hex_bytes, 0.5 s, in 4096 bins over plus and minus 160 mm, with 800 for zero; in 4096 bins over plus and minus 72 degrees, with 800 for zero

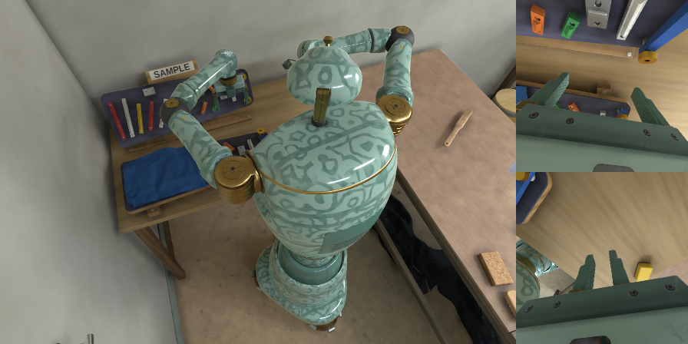R 140 934 942, -1 100 0, 19 0 98, 25. L -151 970 958, 1 100 0, 98 -1 22, 105. Base. Camera 1120, -4 84 54, 100 5 0

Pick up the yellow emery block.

800800800800800800C648008008008008008000C06F95B8611
